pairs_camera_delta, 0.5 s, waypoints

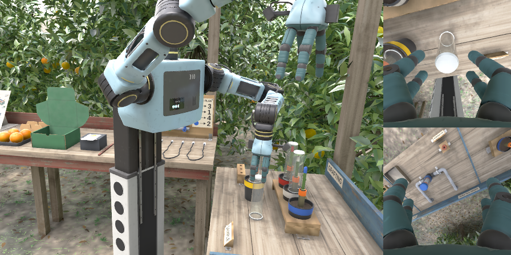R 220 -112 595, -3 97 25, 60 -19 78, 112, tips 19 -66 131, 19 66 131, -19 66 131, -19 -66 131. L 241 165 1053, -3 97 26, -34 23 -91, 63, tips 19 38 131, 19 -40 131, -19 -41 131, -19 40 131. Base. Camera 592, 3 -97 -25

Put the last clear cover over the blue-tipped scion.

R: position x=+0 y=+0 z=+0 rotation rx=+0.0 ry=+0.0 rz=+0.1 | L: position x=-1 y=+37 z=+10 rotation rx=-0.2 ry=+0.6 rz=-0.3 grip=-40 thumb thumb_x=+0 thumb_y=-22 thumb_z=+0 index index_x=+0 index_y=+22 index_z=+0 middle middle_x=+0 middle_y=+22 middle_z=+0 ring ring_x=+0 ring_y=-22 ring_z=+0 | base forward=+0 left=+0 turn_left=+0.0
